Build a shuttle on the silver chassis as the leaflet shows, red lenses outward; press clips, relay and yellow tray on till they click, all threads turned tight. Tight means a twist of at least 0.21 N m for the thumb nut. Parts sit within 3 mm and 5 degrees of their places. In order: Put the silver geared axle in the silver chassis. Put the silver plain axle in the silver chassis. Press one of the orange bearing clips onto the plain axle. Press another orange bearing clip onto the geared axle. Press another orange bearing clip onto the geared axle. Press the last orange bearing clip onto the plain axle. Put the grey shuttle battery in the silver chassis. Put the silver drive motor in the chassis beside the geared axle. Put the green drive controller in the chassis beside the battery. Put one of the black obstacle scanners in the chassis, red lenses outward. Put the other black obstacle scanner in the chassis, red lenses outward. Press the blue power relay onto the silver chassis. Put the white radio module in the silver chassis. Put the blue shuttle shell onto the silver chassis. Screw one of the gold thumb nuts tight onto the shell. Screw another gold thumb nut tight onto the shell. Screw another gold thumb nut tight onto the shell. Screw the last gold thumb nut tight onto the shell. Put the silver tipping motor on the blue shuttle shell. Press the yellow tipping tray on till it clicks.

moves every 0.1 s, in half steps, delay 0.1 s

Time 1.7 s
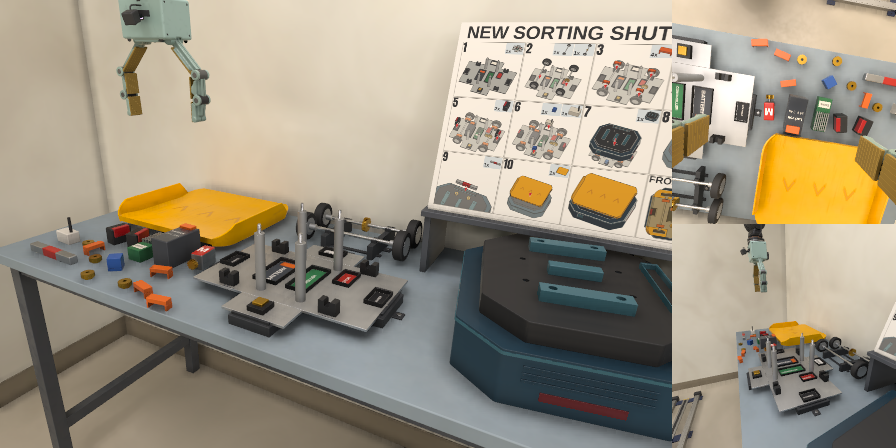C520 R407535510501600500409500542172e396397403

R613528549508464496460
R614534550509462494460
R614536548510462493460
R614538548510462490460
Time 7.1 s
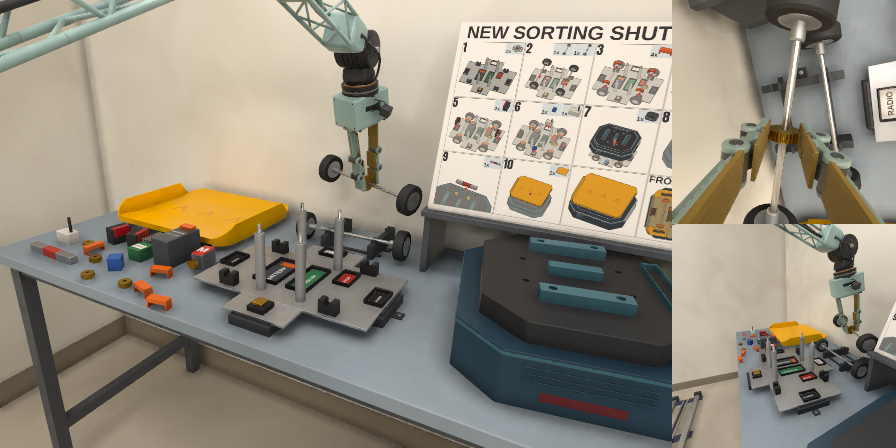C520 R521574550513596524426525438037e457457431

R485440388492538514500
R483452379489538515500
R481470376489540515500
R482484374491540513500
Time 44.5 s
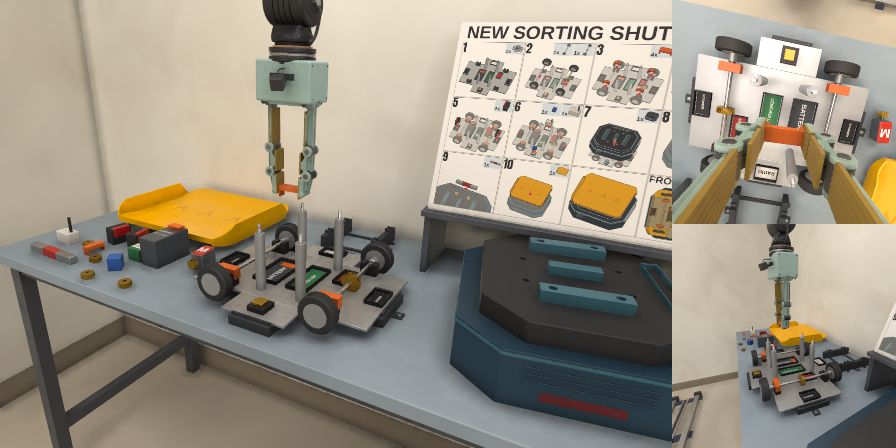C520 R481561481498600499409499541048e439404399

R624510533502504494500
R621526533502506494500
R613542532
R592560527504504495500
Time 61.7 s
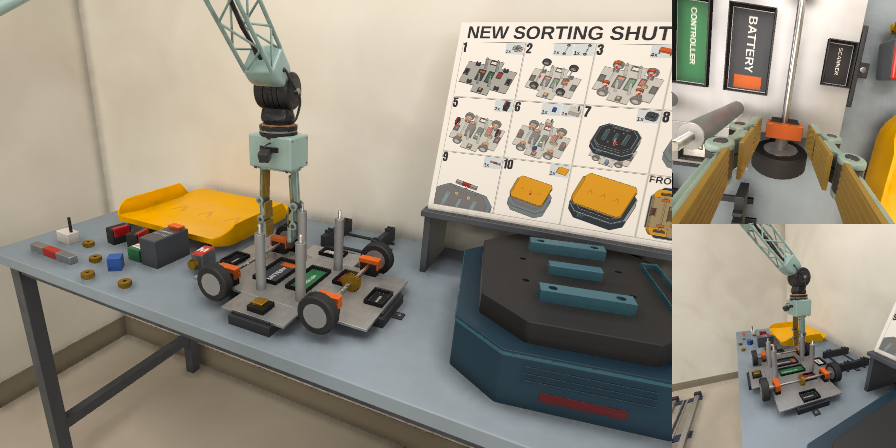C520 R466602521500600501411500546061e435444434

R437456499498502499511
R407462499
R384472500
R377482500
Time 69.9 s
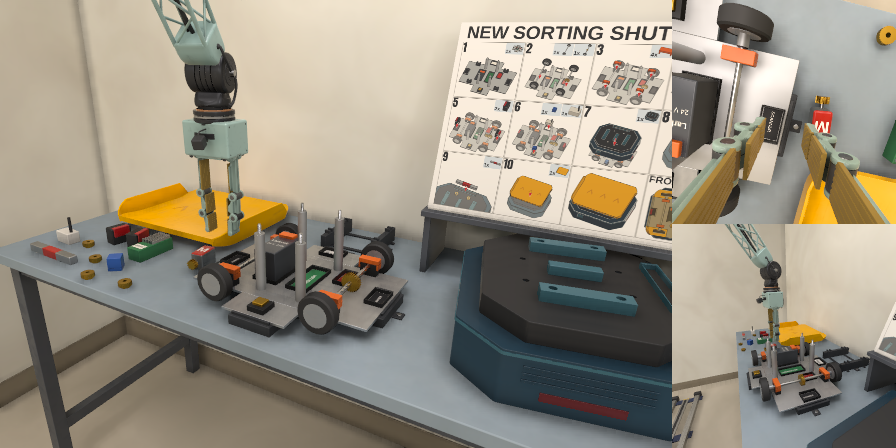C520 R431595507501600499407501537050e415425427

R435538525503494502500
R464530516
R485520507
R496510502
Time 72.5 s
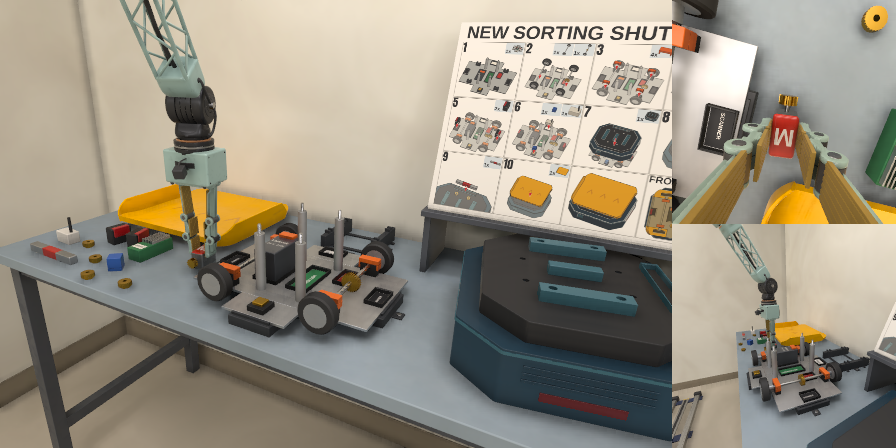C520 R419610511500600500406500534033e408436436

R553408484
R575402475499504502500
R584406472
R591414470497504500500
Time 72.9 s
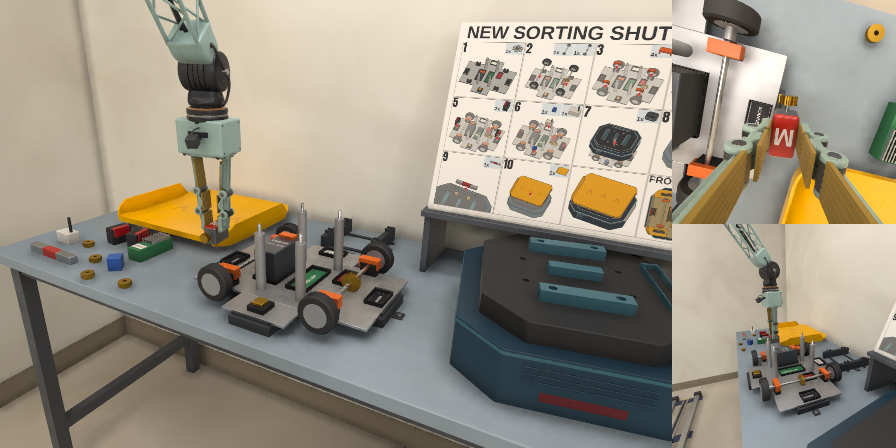C520 R431591508500600501407499536033e413424427

R597418469
R602422468497504498500
R603426466498504499500
R606430466498506499500
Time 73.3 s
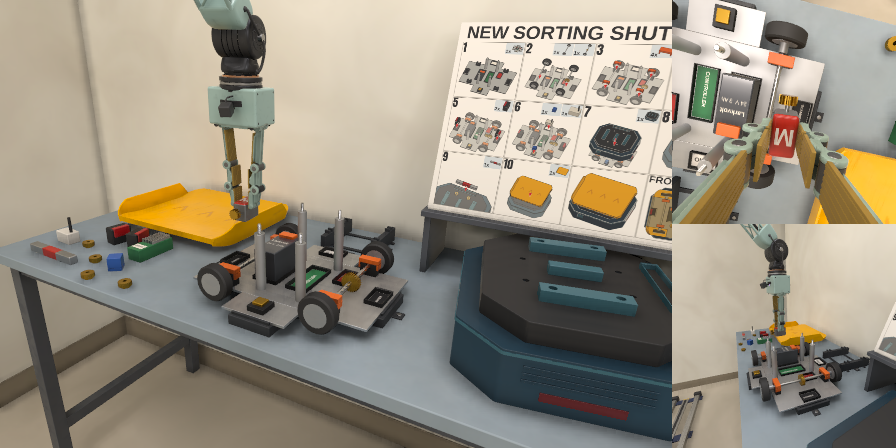C520 R451574501499600501408499539033e423415416

R610436464
R612444465500504497500
R615452464500504497500
R619466462500504497500
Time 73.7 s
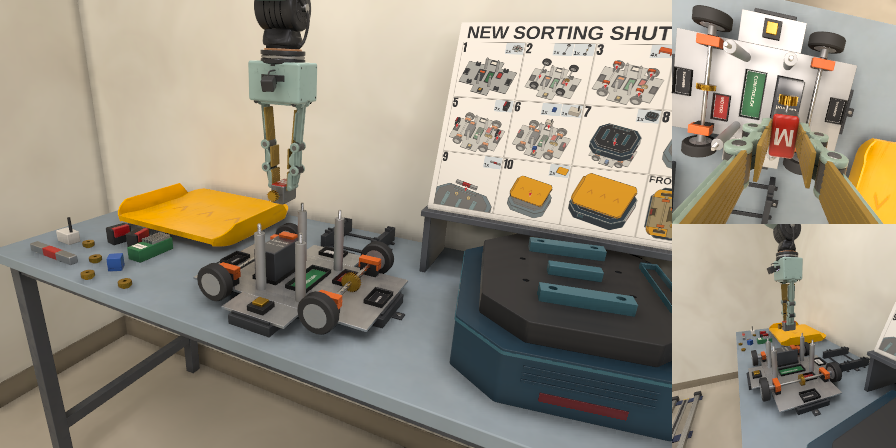C520 R475562494499600501409499541033e434409407

R619480462497504498500
R607506464498504499500
R590528471500504497500
R571560477501504496500
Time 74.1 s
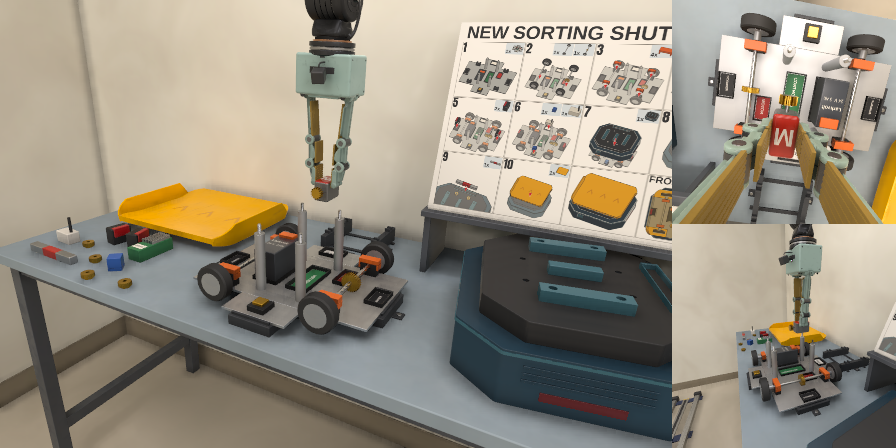C520 R498559486498600500410498544033e447410401

R552582483
R531608491501502496500
R512620497500502497500
R501618498
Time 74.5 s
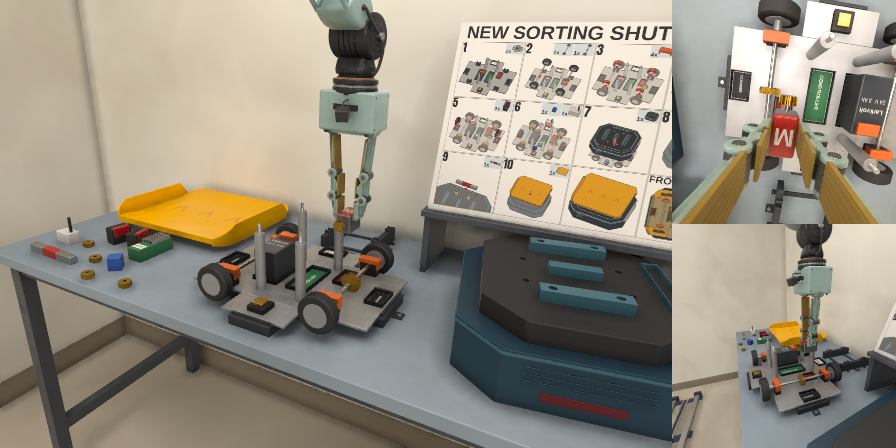C520 R508578483499600500411499546033e457420405

R498606499
R497574500
R497544500
R497516500
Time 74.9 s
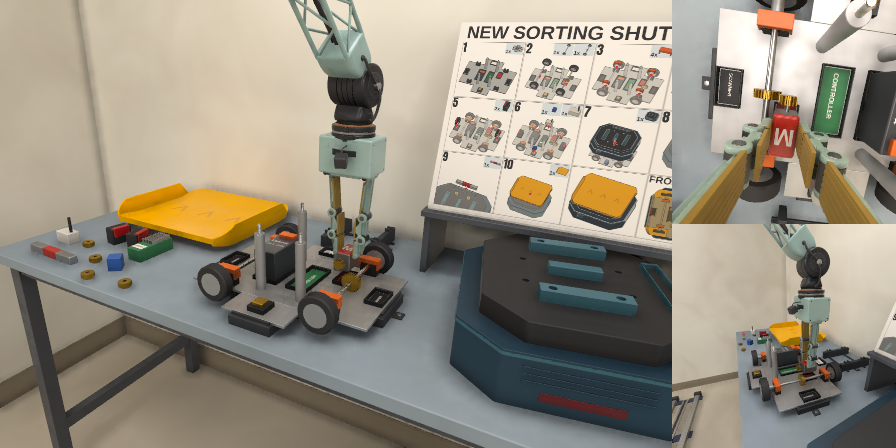C520 R508598484499600500411500546033e461431412

hold
hold
hold
R500514500
R500528500
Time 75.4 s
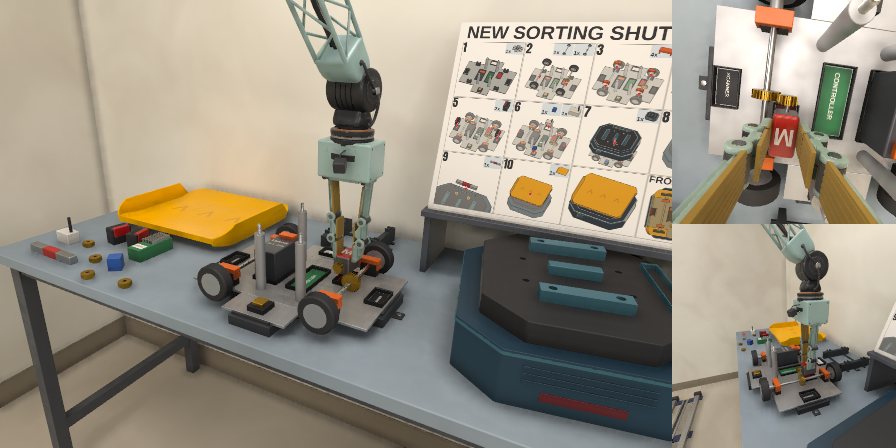C520 R508599483500600500411500546033e462432413

R500534500
R500524500
R500512500
R500504500501500498500
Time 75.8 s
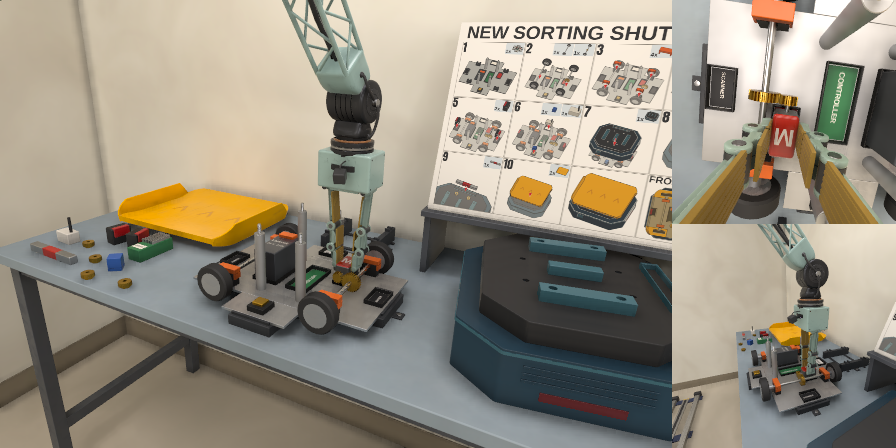C520 R508605483500600500411500546033e463436415

hold
hold
R500502500500500500510
hold
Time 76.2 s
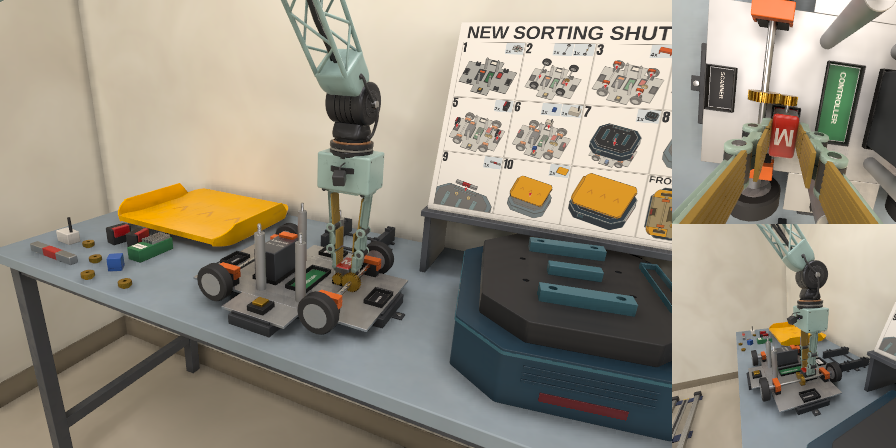C520 R508605483500600500411500546033e463436415

hold
hold
R500496500
R500484500
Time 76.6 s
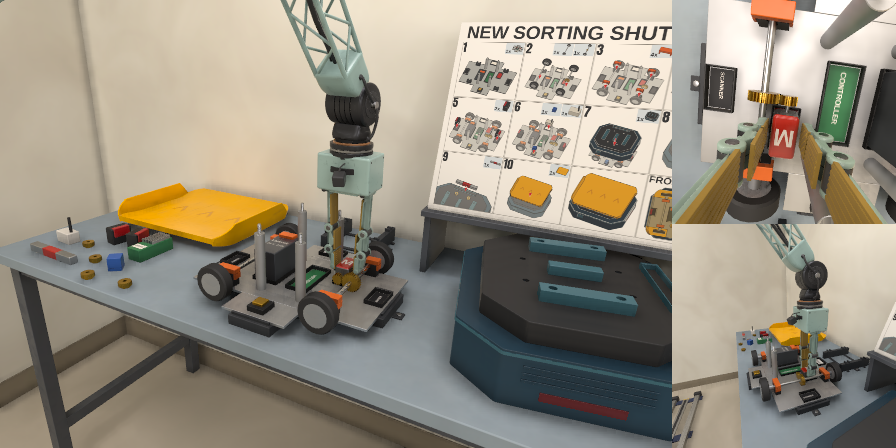C520 R508606483500600500411500546043e463436415

R499464502500498500500
R489432505500488500500
R477408508500476500540
R457394516500470500540
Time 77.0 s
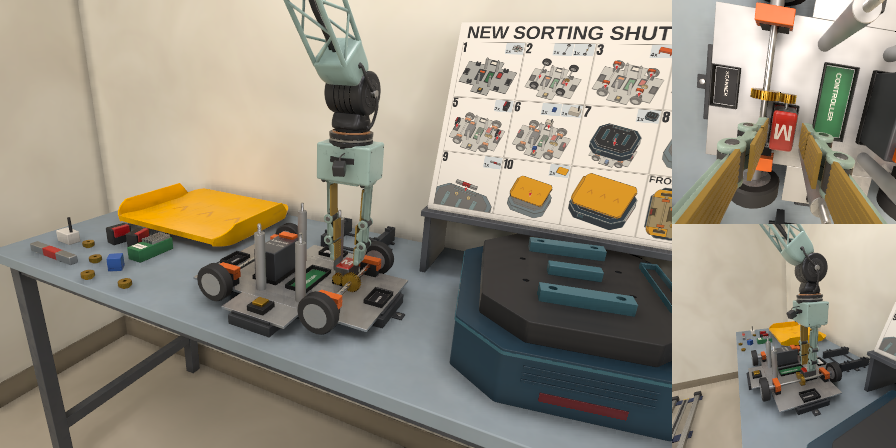C520 R507598484500600500410500543043e461431412

R436398523497466500540
R415416530497464500540
R398432535496464502540
R390452539498464503539
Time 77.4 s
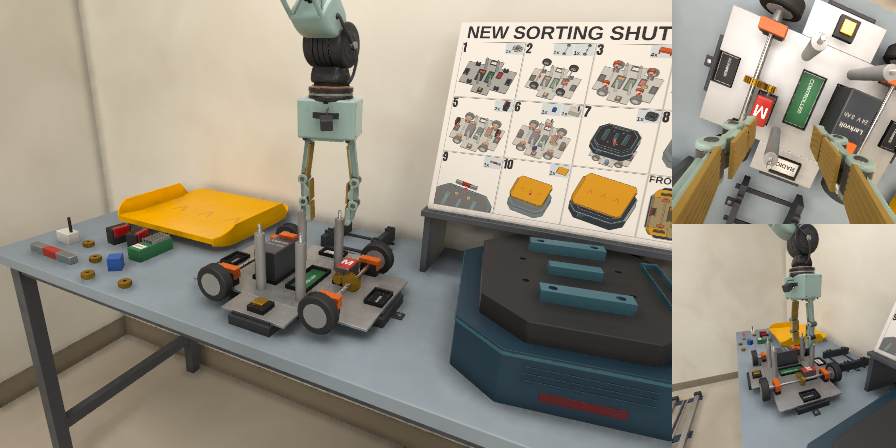C520 R495577488501600501402501520081e449418408

R385468543498462503500
R380482544499462502500
R377494544499464502500
R377504544499464502500
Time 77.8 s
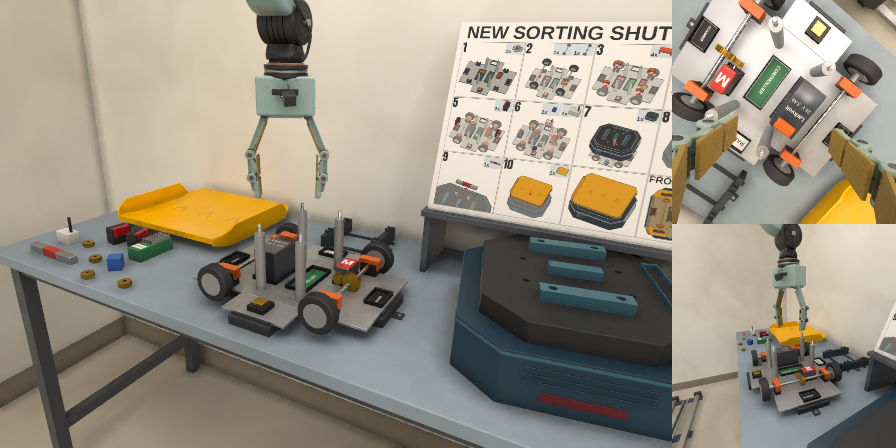C520 R471569496501600501400501493120e434412410

R380510544500464503500
R380518544499464504500
R381524542499464504500
R381528542500464503500
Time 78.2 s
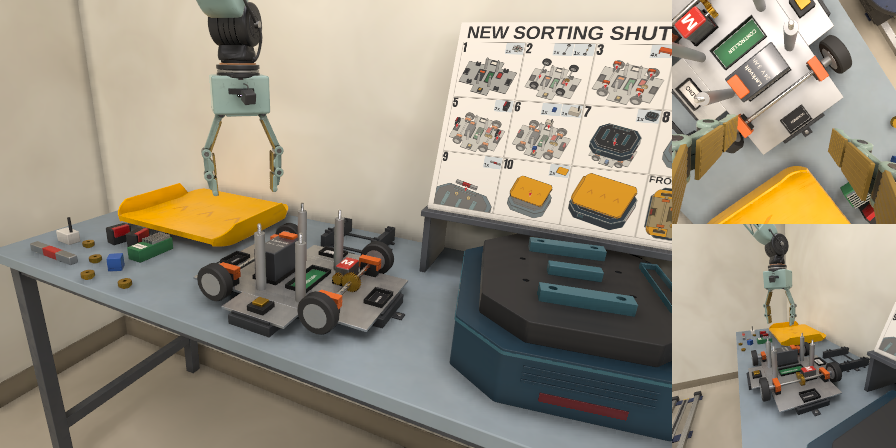C520 R445571506501600500406501467120e419414416

R382532541502466501500
R384536542502466504500
R386542541502464504500
R389548541502464504500
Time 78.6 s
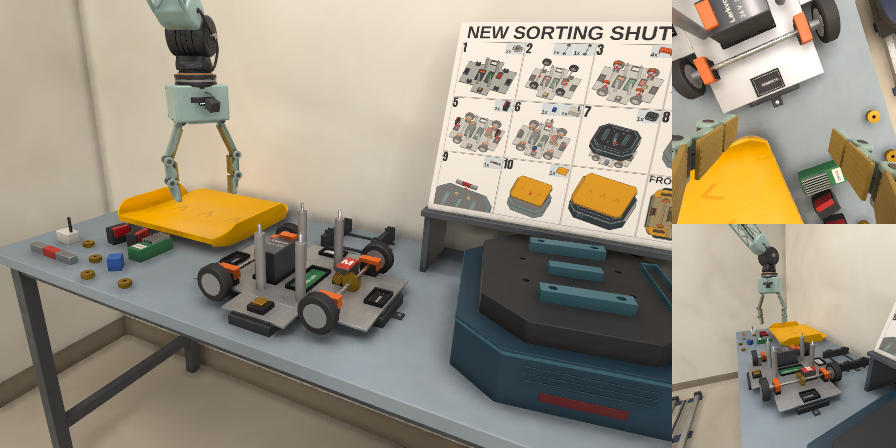C520 R420577514501600499418501443120e406419424

R388550540503464502500
R392558540502464501500
R396562538502464501500
R405570535503466502500
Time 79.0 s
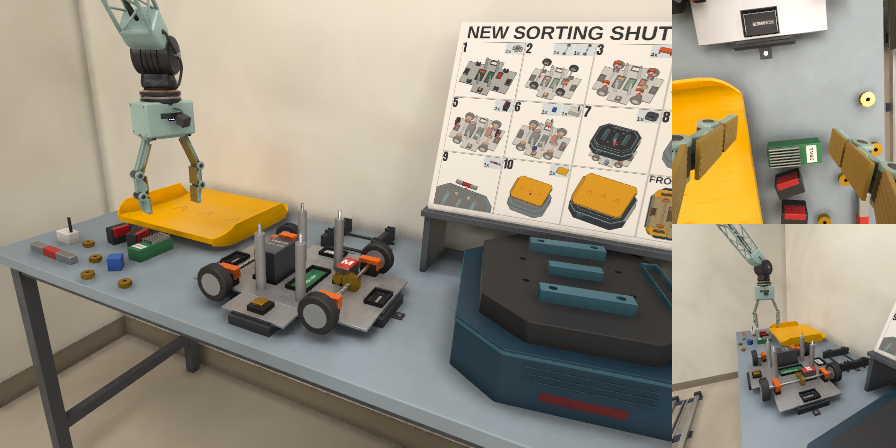C520 R397588522501600499436500423120e392428432

R420574529502472504500
R449562520503484502500
R476546510505494504500
R493522503
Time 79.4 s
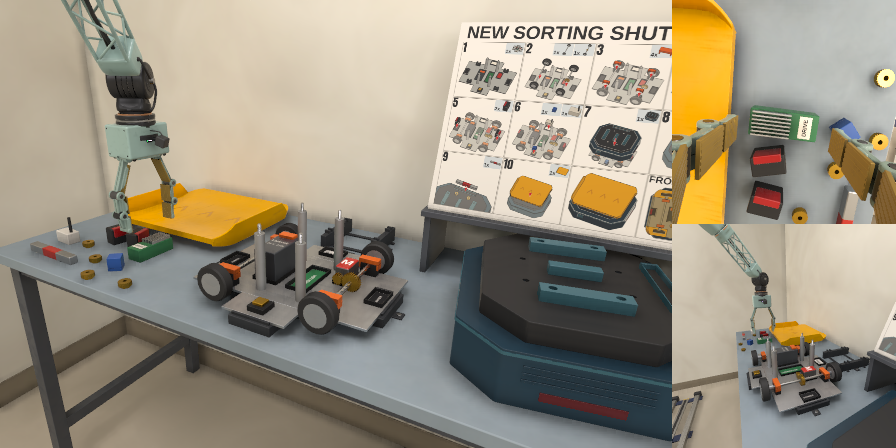C520 R380602528502600498452499412120e382441440

hold
hold
hold
hold
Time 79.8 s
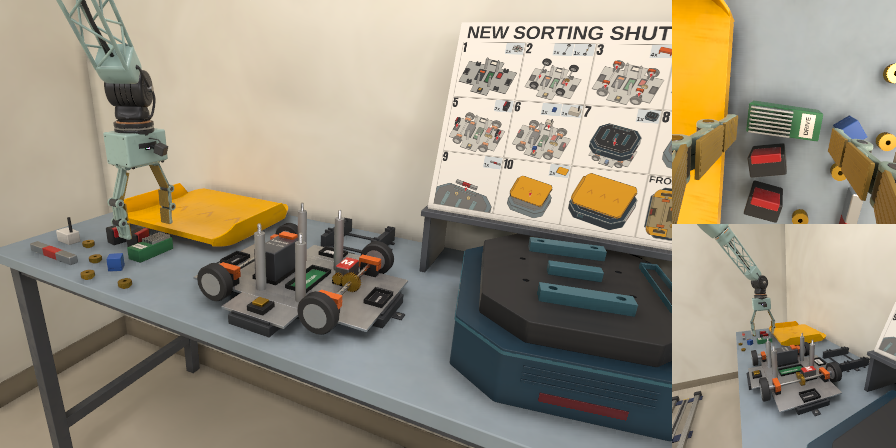C520 R379605529500600500453500412120e382442441

hold
R502524501500500500503
R500546503
R499552502
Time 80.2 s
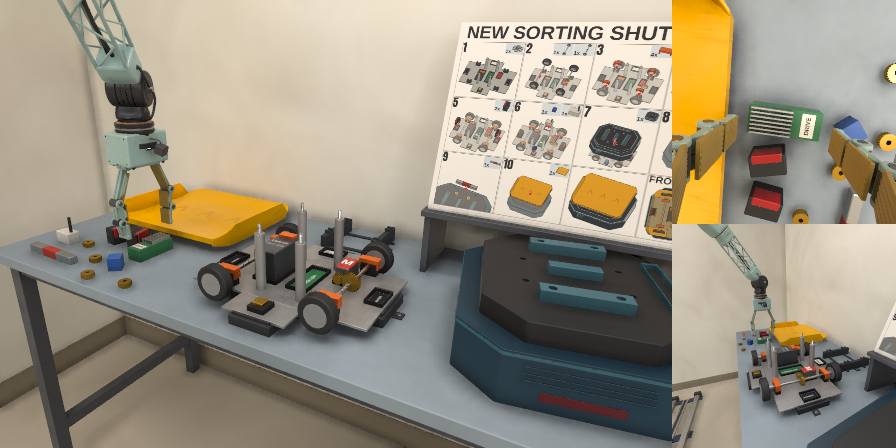C520 R379606529500600500453500412121e382442441

R500534500
R500516500
hold
hold
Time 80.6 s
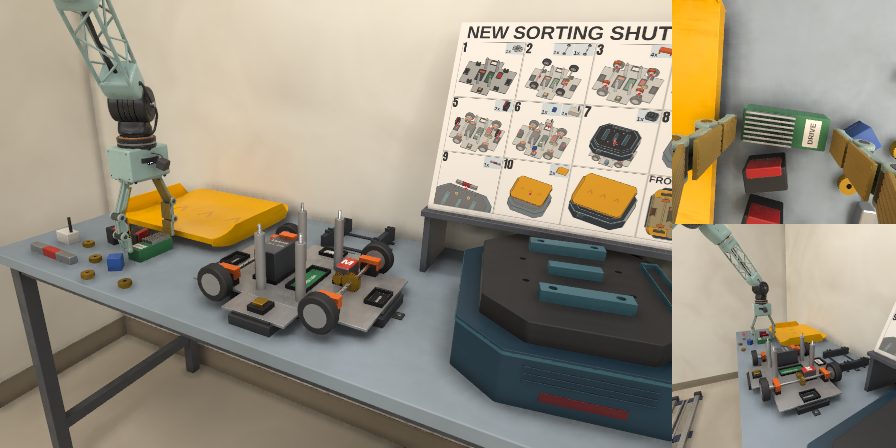C520 R379615529500600500453500412123e382448444

R500498500500500500474
hold
hold
hold
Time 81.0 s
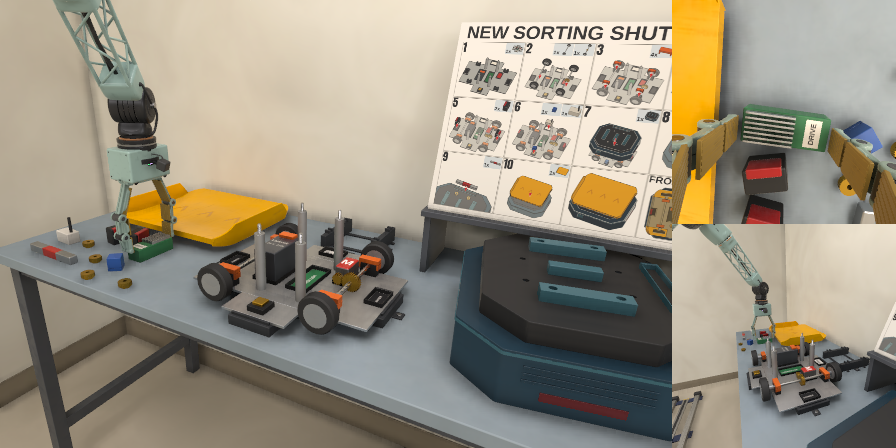C520 R379615529500600500453500412112e382448444

hold
hold
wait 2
R501478498
R508452496
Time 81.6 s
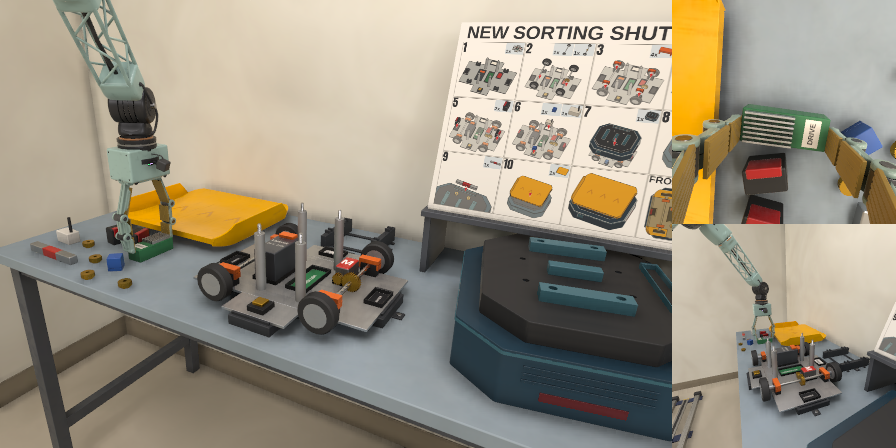C520 R379615529500600500453500412109e382448444

R529422487
R552410476
R573408467
R590412461
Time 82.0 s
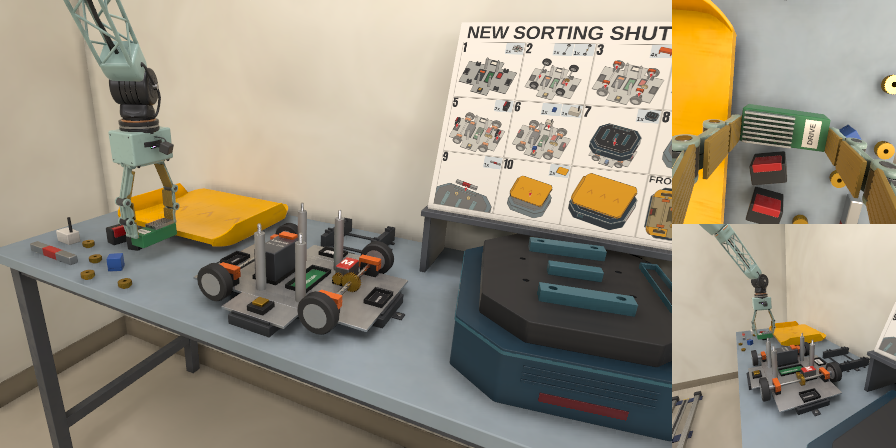C520 R385601526500600501453501412109e385437438

R599422458
R604428454
R608436452497498498500
R611442452
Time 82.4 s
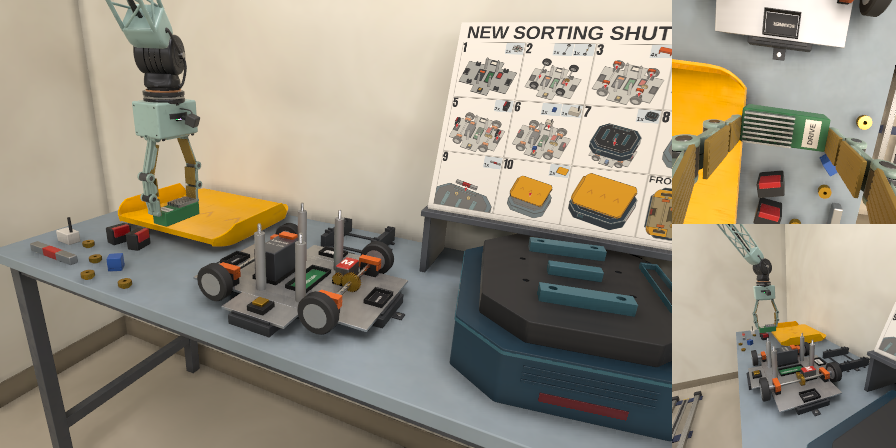C520 R404584518499600502453501412109e398422428

R612448450
R613452449
R615458450
R618464449
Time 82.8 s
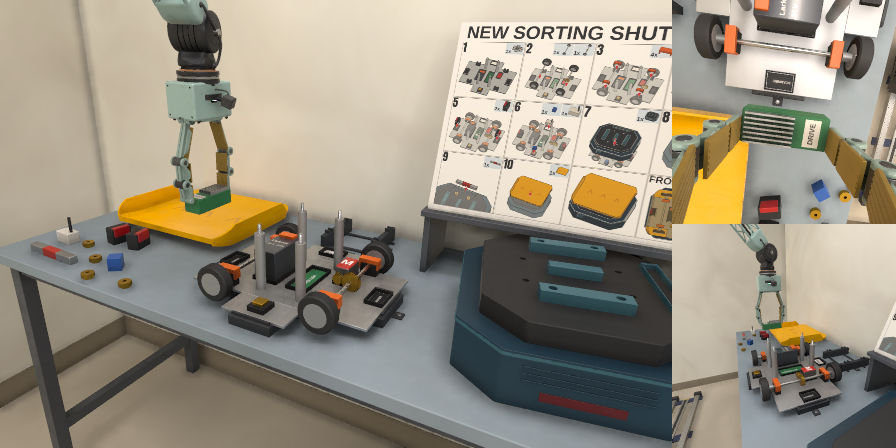C520 R428573508499600501454501411109e411413418

R622474447
R620486446
R622498447
R619512448
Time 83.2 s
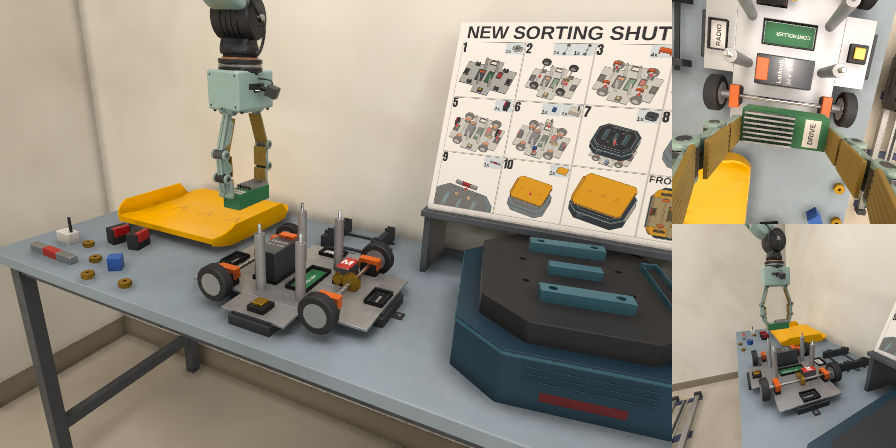C520 R453567497499600501454500411109e424408409

R612534450
R602556455
R582582465
R560600474
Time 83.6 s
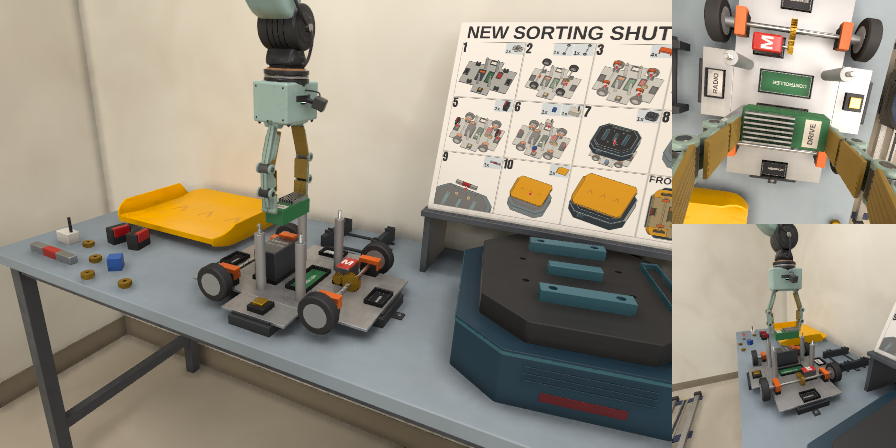C520 R476574487499600500454500411109e439411407

R536610484
R519604491
R505578496
R501548498
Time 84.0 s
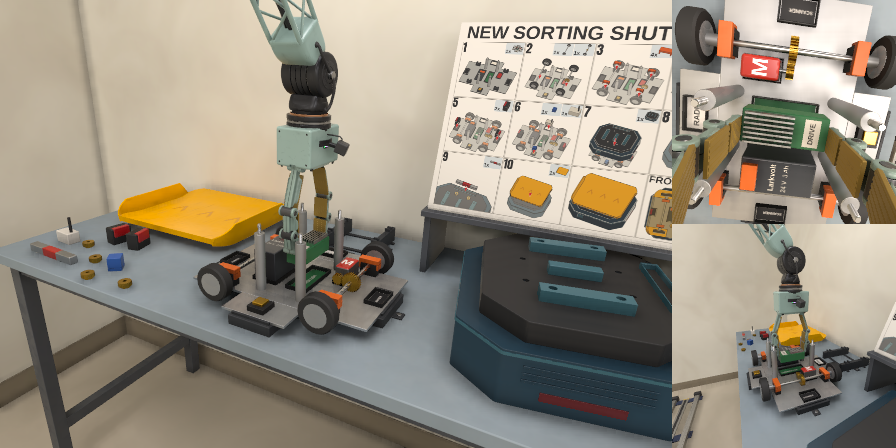C520 R486595483499600500454499411109e449423413

R498518499
hold
hold
hold
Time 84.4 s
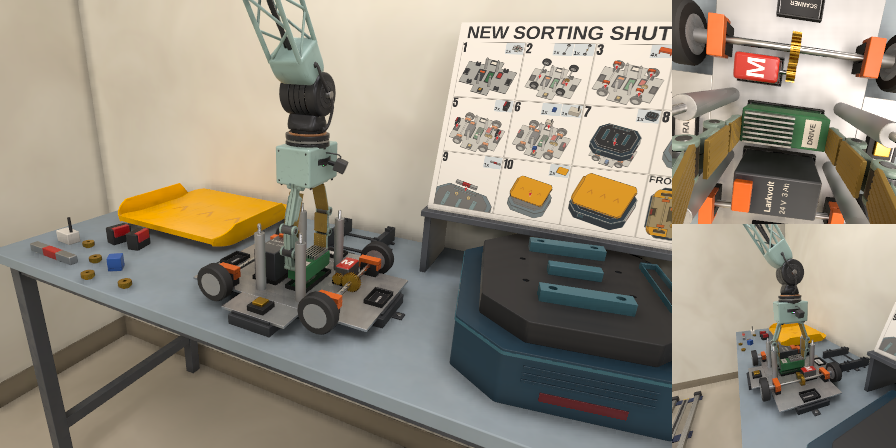C520 R486601483500600500454500411109e449427415

R499516502
R499530502
R500534503
R500524500
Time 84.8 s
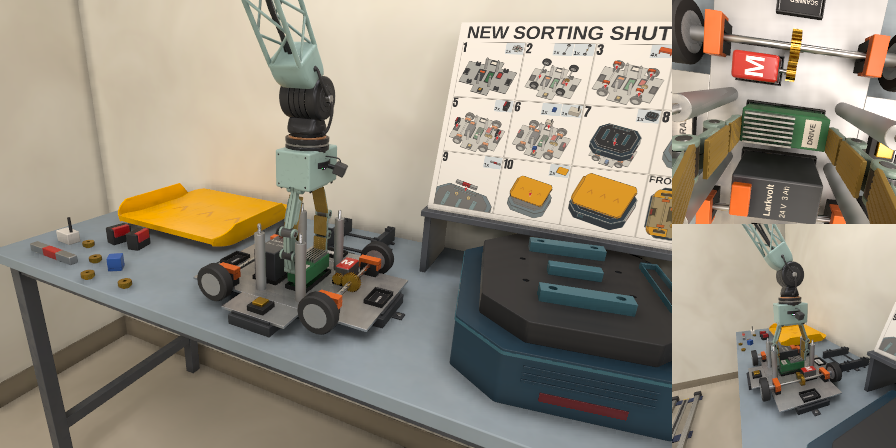C520 R486605483500600500454500411109e450429417

R500514500
hold
hold
R500504500500500500517
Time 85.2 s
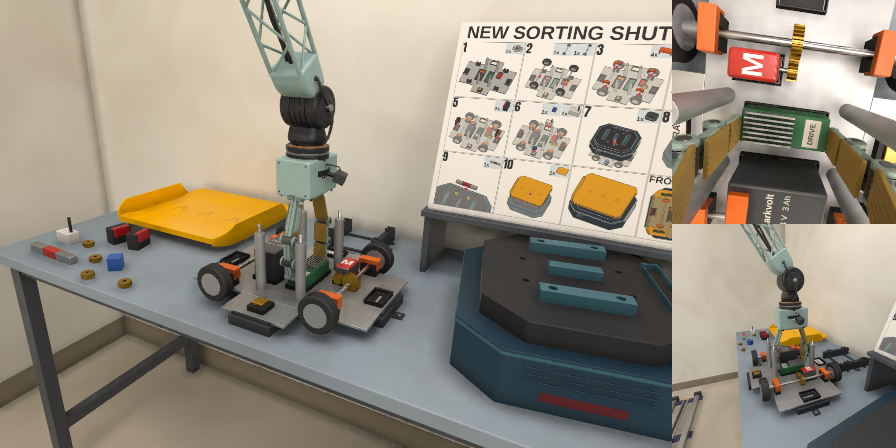C520 R486608483500600500454500411109e451431418

hold
hold
hold
hold
hold
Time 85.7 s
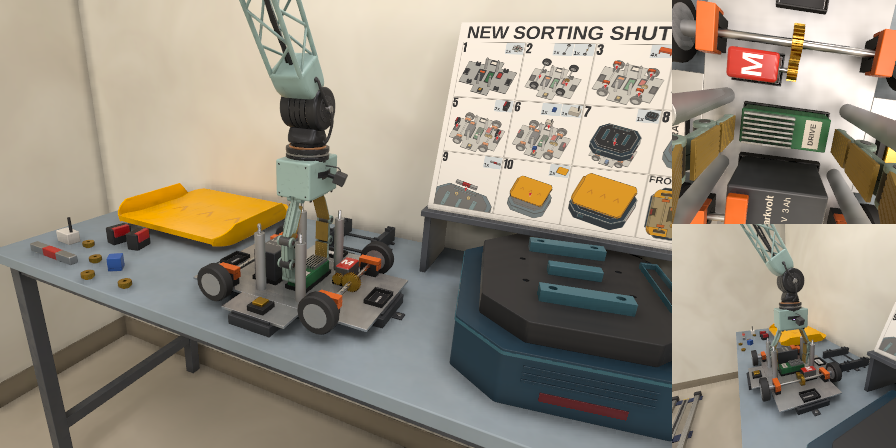C520 R486608483500600500454500411126e451431418

R500488500
R500468500
R500436500
R500406500
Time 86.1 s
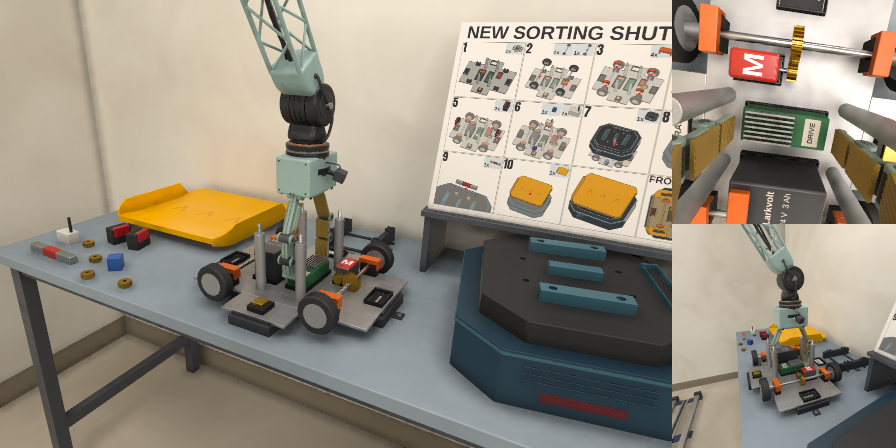C520 R486605483500600500454500411126e450429417

R497390500
R493390503
R480404510499502502460
R459418520499502502460
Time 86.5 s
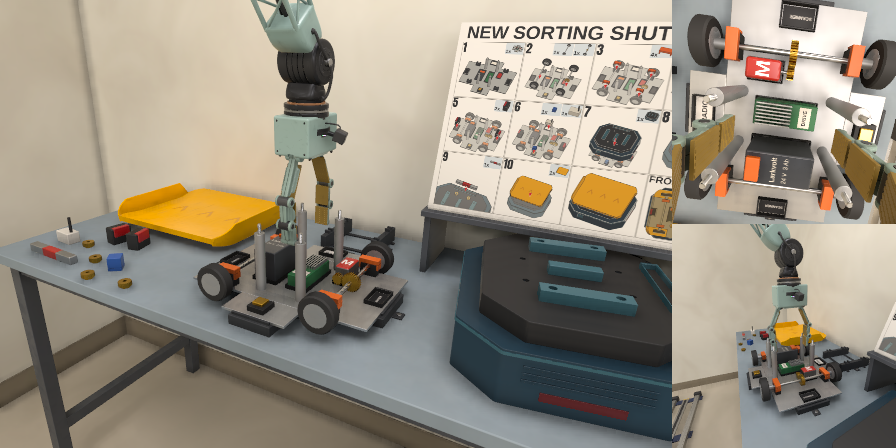C520 R485584483501600501454501411126e445416408

R432434532497502500460
R408452545497504500460
R393468553497504500464
R387482557499504502500
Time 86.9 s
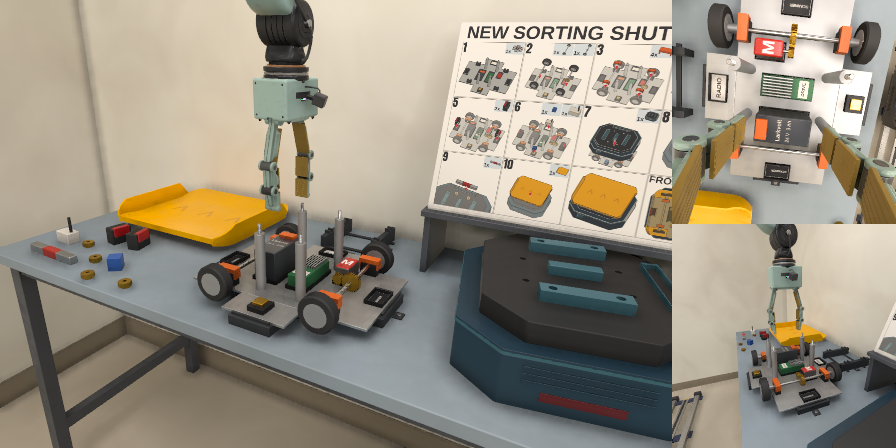C520 R472569489501600501452501412093e435409406

R385492557
R386502556500502503500
R386510556500504503500
R386514556500504503500
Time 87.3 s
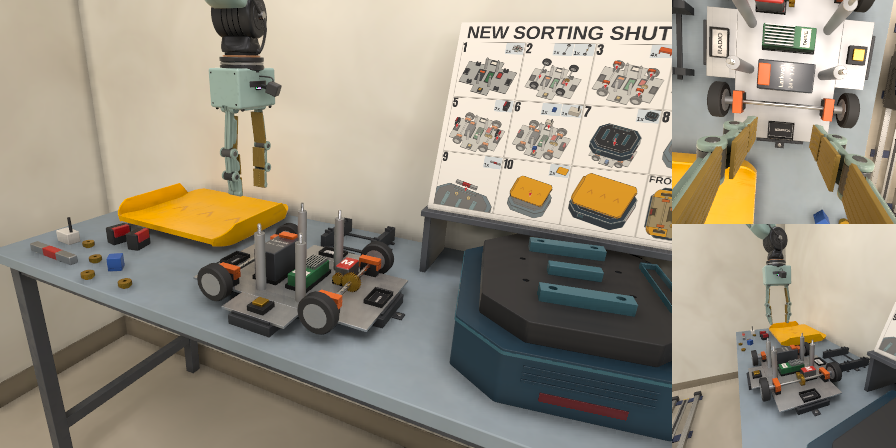C520 R448567501501600500450501414072e421409412

R386518556500504503500
R386520556
R387526557502504501500
R389530555503504502500
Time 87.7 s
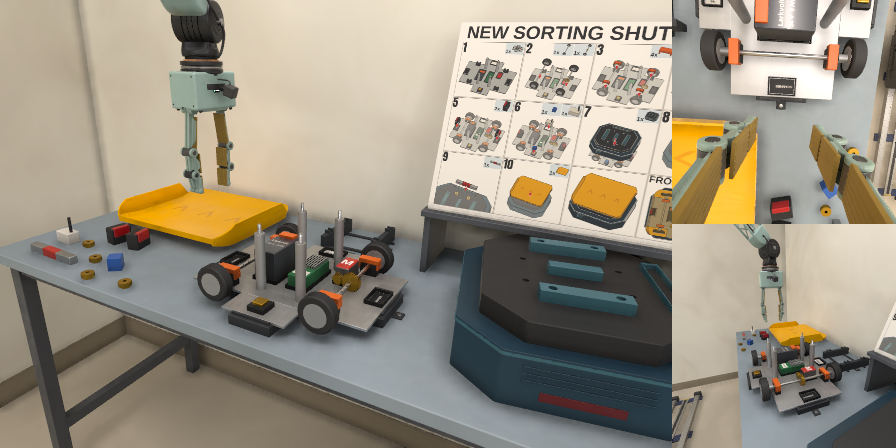C520 R424570513501600499447500415072e407415420

R387532554503504502500
R390532554503504502500
R391534555
R393538553502504504500
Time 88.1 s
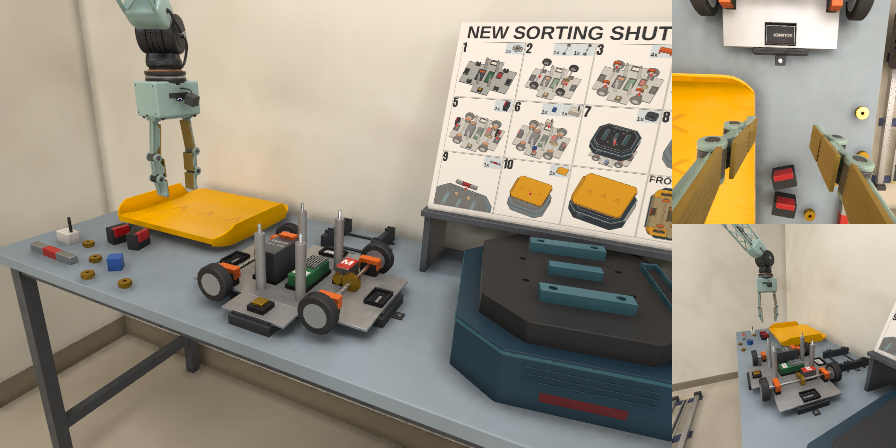C520 R400576524501600499444500417072e394423429

R393544553
R393546553503504502500
R394548552
R397552551503504502500
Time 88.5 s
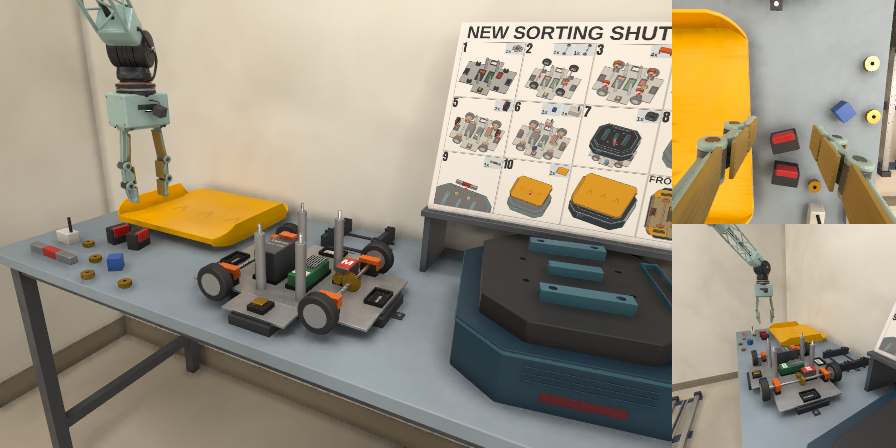C520 R377585535501600498442499419072e381436437

R402560550503504502500
R410566546
R430560536506502502500
R458550521
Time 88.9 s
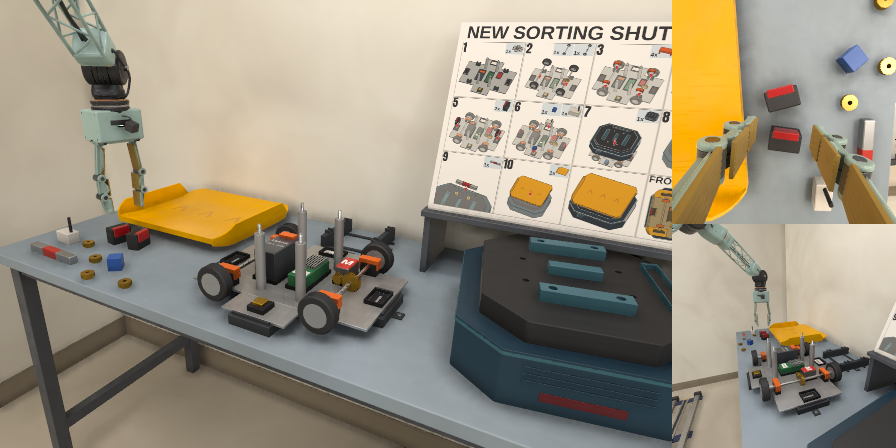C520 R356596545501600498440499420072e368453445

R484530508
R498514503
hold
hold
